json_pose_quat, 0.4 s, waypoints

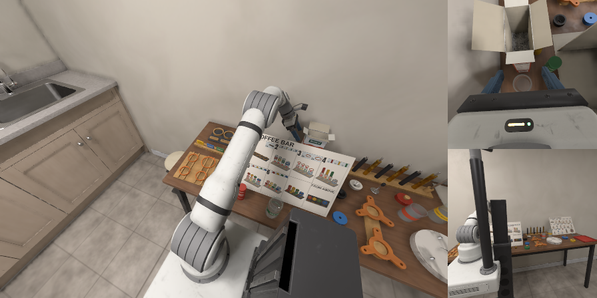R -148 -698 171, -64 0 -77, -1 100 0, 82. Base. Head -66 47. Camera -44 77 757, 28 -62 -73, -91 -41 0
{"arm": {"position": [-0.148, -0.698, 0.171], "rotation": [0.340, 0.005, -0.941, 0.000], "gripper": 0.082}, "base": [0.000, 0.000, 0.000], "head": [-1.149, 0.820]}

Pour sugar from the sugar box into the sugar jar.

{"arm": {"position": [-0.175, -0.698, 0.125], "rotation": [0.414, 0.006, -0.910, -0.002]}, "head": [-1.148, 0.820]}
